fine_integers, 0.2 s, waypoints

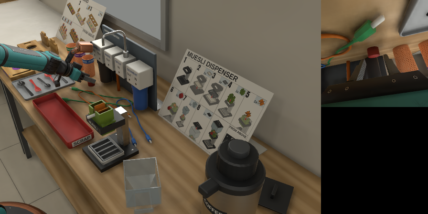R 652 411 38, 77 10 -62, -13 99 0, 52. Base. Camera 245 -946 835, 42 71 -57, 86 -51 0
65209,41138,3825,-1450,22416,664,5166,0,0,0

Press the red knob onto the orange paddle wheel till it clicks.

65244,41145,2003,-1444,22422,676,5166,1,24,0
